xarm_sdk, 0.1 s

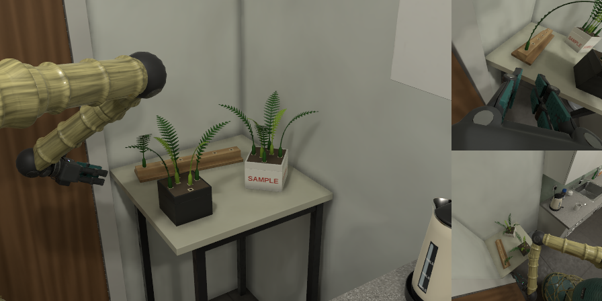R 615 173 83, 85 -13 -51, -15 -99 -1, 28. Base. Camera -254 -1130 893, 68 59 -44, 64 -77 -3
arm.set_servo_cartesian([615.5, 172.9, 82.8, -179.2, -59.6, -9.3])
arm.set_gripper_position(215)
base.move(0.0, 0.0, 0.0)

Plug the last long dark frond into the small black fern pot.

arm.set_servo_cartesian([668.7, 172.7, 83.1, -178.6, -71.1, -10.1])
base.move(0.1, 0.0, 0.0)
